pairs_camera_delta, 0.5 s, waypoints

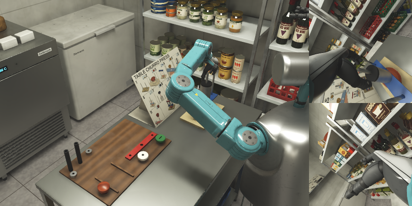R 653 -420 1326, -81 -37 46, 58 -46 67, 96, tips 15 -12 123, 21 106 124, 4 106 125. L 268 -140 1444, -12 72 68, -66 45 -59, 68, tips 15 -5 124, 24 -88 125, 7 -88 126. Base. Camera 991, 0 -81 -59

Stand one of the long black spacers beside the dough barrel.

R: position x=+0 y=+0 z=+0 rotation rx=+0.0 ry=+0.0 rz=+0.2 | L: position x=-40 y=-26 z=-52 rotation rx=-0.1 ry=+0.0 rz=+0.1 grip=+1 thumb thumb_x=+0 thumb_y=+0 thumb_z=+0 index index_x=+0 index_y=+1 index_z=+0 middle middle_x=+0 middle_y=+1 middle_z=+0 | base forward=+0 left=+0 turn_left=+0.0
